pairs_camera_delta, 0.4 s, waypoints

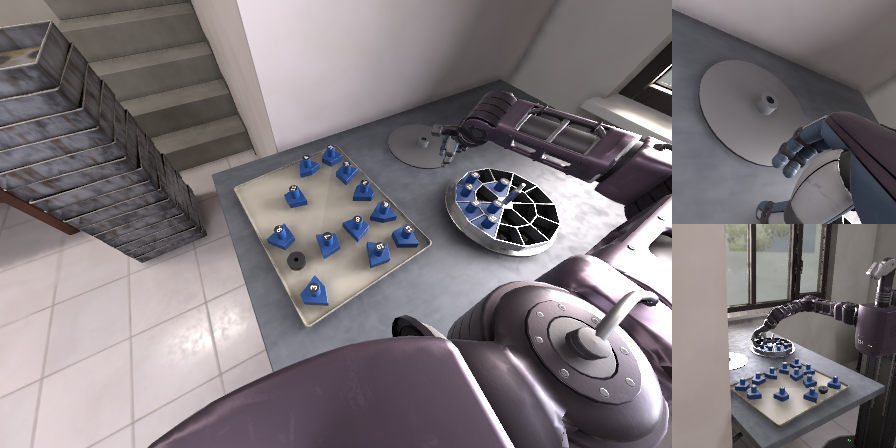R 289 -176 595, 1 54 84, 28 -81 51, 30, tips 13 18 105, 20 60 105, 5 61 105, -8 33 55, -18 33 50. Base. Head -20 57. Camera 510, 0 -54 -84

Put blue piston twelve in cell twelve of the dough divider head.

position x=-162 y=-45 z=+30 rotation rx=-0.3 ry=-15.7 rz=-24.3 grip=-1 thumb thumb_x=+0 thumb_y=+0 thumb_z=+0 index index_x=+0 index_y=+0 index_z=+0 ring ring_x=+0 ring_y=+0 ring_z=+0 little little_x=+0 little_y=+0 little_z=+0 | base forward=+0 left=+0 turn_left=+0.0
